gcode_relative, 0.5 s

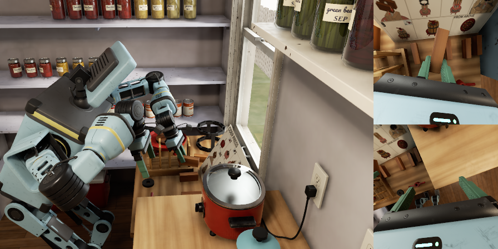R 442 -234 371, 26 0 -97, 0 -100 0, 110. L 535 104 181, 41 -8 -91, -18 -98 1, 25. Base. Camera 638 -1146 1004, -6 89 -46, 100 8 1

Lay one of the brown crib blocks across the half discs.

T2 G91 G1 X-13.6 Y59.8 Z77.2 A-0.5 B-0.5 C-15.4 S15.7
